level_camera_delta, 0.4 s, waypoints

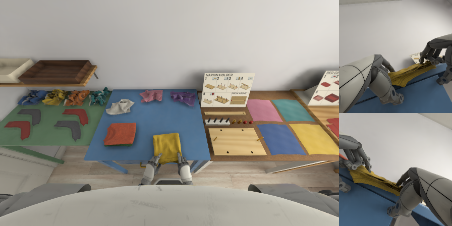R 60 818 201, -21 56 80, 0 -82 57, 41, tips 12 11 134, 16 90 135, 7 47 80, -11 44 71. L -60 818 199, 46 51 73, 0 82 -57, 41, tips 12 -11 134, 16 -90 136, 7 -47 79, -11 -43 71. Base. Head 0 54. Camera 1589, 0 81 59, 100 0 0

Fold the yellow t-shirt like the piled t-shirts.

R500484503500500500488t500508500i501491500m500499497r500500497 L500484504500500500493t500497500i500505500m500500501r500499500 B500500500
